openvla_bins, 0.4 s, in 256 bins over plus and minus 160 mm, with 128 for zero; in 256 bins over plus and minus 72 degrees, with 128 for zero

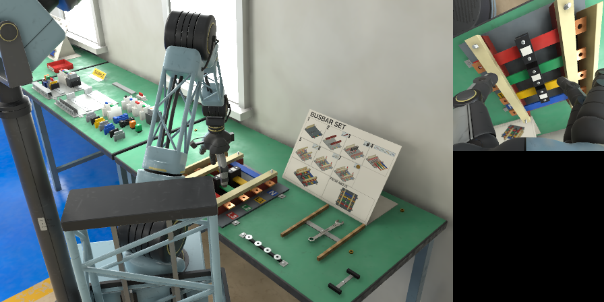R -31 72 1785, 3 83 55, -30 -52 80, 122, tips 0 -75 176, 30 124 157, 0 70 178, -30 125 157. Base. Camera 1066, -4 -87 -49

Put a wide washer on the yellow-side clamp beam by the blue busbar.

161 170 74 129 165 150 158 128 136 127 128 128 128 128 117 128 128 128 128 128 128 128
